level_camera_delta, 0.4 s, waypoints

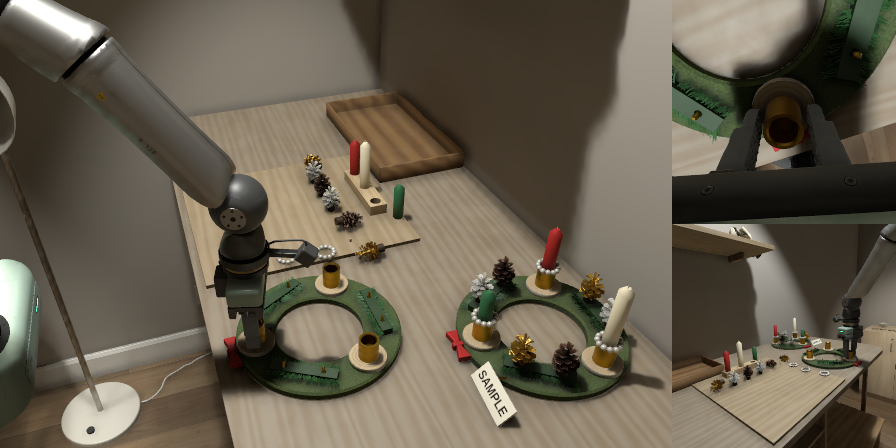R -131 639 641, 0 100 0, 4 0 -100, 37. Camera 1572, -1 57 82, 100 1 0

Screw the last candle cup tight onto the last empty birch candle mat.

R500500500500398500500
